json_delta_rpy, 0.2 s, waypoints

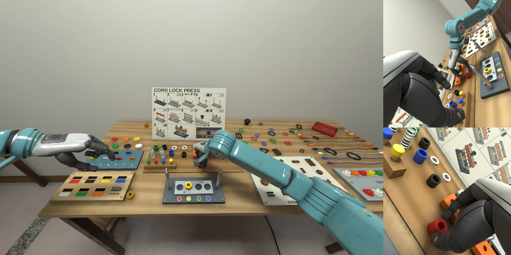R 580 -42 37, 0 0 -100, 94 35 0, 17, tips 15 24 124, 15 69 125, 6 43 74. L 438 256 204, 15 -34 -93, -38 84 -37, 25, tips 15 -19 124, 15 -75 125, 6 -43 75. Base. Head 0 35. Camera 198 0 500, 81 0 -58, 0 -100 0

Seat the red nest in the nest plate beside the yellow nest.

{"right": {"position": {"x": 0.1, "y": -0.3, "z": -3.4}, "rotation": {"roll": 0.5, "pitch": 0.4, "yaw": 0.5}, "grip": 0.09, "thumb": {"thumb_x": 0.1, "thumb_y": 5.9, "thumb_z": 0.1}, "index": {"index_x": 0.1, "index_y": -7.9, "index_z": 0.1}, "middle": {"middle_x": 0.0, "middle_y": -0.4, "middle_z": -0.3}}, "left": {"position": {"x": 0.3, "y": -0.1, "z": 0.0}, "rotation": {"roll": -0.1, "pitch": 0.1, "yaw": -0.1}, "grip": 0.25, "thumb": {"thumb_x": -0.1, "thumb_y": 0.2, "thumb_z": 0.0}, "index": {"index_x": -0.1, "index_y": -0.2, "index_z": 0.0}, "middle": {"middle_x": 0.0, "middle_y": 0.0, "middle_z": 0.1}}, "base": {"forward": 0.3, "left": -0.4, "turn_left": 0.0}, "head": {"pan": 0.0, "tilt": 0.2}}
